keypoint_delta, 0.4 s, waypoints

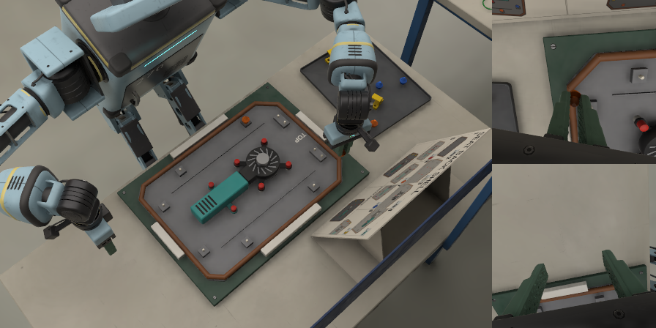R -381 1302 525, 0 100 0, -66 0 75, 70. L 219 1358 794, 0 100 0, -91 0 -41, 11. Base. Camera 1438, -2 87 49, 100 3 0

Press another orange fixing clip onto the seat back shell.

R500500500501500500501500500 L437502438509500504489500495 B500500500
